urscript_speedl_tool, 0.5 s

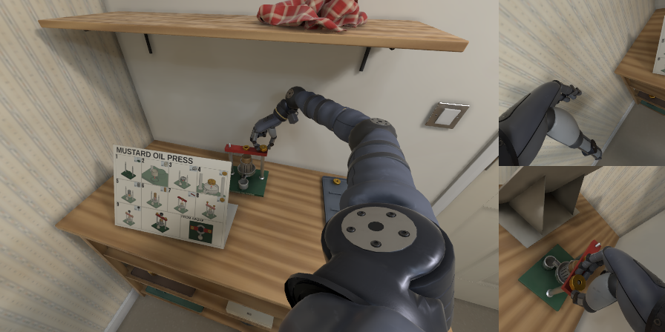R 55 477 667, 1 100 0, -100 1 4, 25, tips 14 25 124, 23 66 125, 6 65 124, -10 40 64, -21 39 58. L -543 241 75, 0 100 0, 73 0 -68, 96, tips 15 12 123, 21 -106 124, 4 -106 125, -13 -107 122, -28 -104 102. Base. Head -47 41. Camera 669, 0 66 75, 100 0 0

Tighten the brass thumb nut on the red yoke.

speedl(in_tool([0.000, -0.001, 0.001, 0.01, 0.01, 1.48]), a=5) # right
rq_move(231) # right
set_thumb([0.003, 0.022, -0.007]) # right
set_index([-0.001, -0.015, -0.005]) # right
set_middle([0.000, -0.012, -0.005]) # right
set_ring([0.000, 0.000, -0.006]) # right
set_little([0.000, 0.001, -0.005]) # right
speedl(in_tool([0.000, 0.000, 0.000, 0.00, 0.00, 0.00]), a=5) # left
rq_move(0) # left
set_thumb([0.000, 0.000, 0.000]) # left
set_index([0.000, 0.000, 0.000]) # left
set_middle([0.000, 0.000, 0.000]) # left
set_ring([0.000, 0.000, 0.000]) # left
set_little([0.000, 0.000, 0.000]) # left
set_base([0.000, 0.000, 0.000])
set_head([0.00, 0.00])
